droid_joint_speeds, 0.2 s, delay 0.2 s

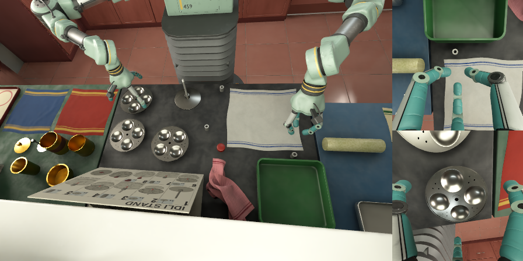R joints 96 60 -105 123 -123 96 -15, 400 -291 55, 0 0 -100, -66 -75 0, 142, tips 0 -95 139, 82 47 139, -82 47 139. L joints 100 58 -104 97 -122 81 -41, 577 362 109, 34 0 -94, 47 -87 17, 31, tips 0 24 146, 20 -12 146, -20 -12 146. Torso joints 256. Base. Camera 905 123 751, -43 -14 -89, -9 99 -12

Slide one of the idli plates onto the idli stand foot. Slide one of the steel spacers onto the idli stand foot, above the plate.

[0.00, 0.00, 0.00, 0.00, 0.00, 0.00, 0.00, 0.00, 0.000, 0.000, 0.000, 0.000, 0.000, 0.000, 0.000, 0.000, 0.000, -0.15, -0.17, 0.03, -0.35, 0.07, -0.14, -0.11, 0.78, 0.000, 0.000, 0.000, 0.000, 0.000, 0.000, 0.000, 0.000, 0.000, 0.000, 0.000, 0.000, 0.00]
